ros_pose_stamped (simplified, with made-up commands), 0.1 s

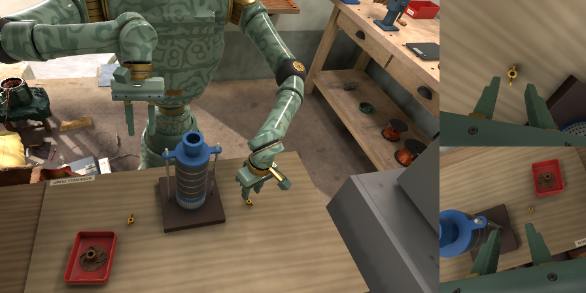R 512 -119 301, 50 -5 -87, -12 -99 -1, 36. L 591 175 73, 1 0 -100, 34 -94 0, 36. Base. Camera 998 -91 782, -63 22 -74, 23 97 10
right_pose: {position: {x: 0.5119, y: -0.1187, z: 0.3012}, orientation: {x: 0.964, y: -0.059, z: 0.257, w: 0.012}}
right_gripper: {position: 0.0357}
left_pose: {position: {x: 0.5908, y: 0.1753, z: 0.0729}, orientation: {x: -0.985, y: -0.170, z: -0.007, w: 0.001}}
left_gripper: {position: 0.0357}
base: {forward: 0.0000, left: 0.0000, turn_left: 0.000}

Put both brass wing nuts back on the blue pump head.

right_pose: {position: {x: 0.5267, y: -0.1496, z: 0.2562}, orientation: {x: 0.977, y: -0.091, z: 0.192, w: 0.014}}
left_pose: {position: {x: 0.5910, y: 0.1756, z: 0.0728}, orientation: {x: -0.985, y: -0.170, z: -0.007, w: 0.001}}
base: {forward: -0.0001, left: 0.0000, turn_left: 0.000}
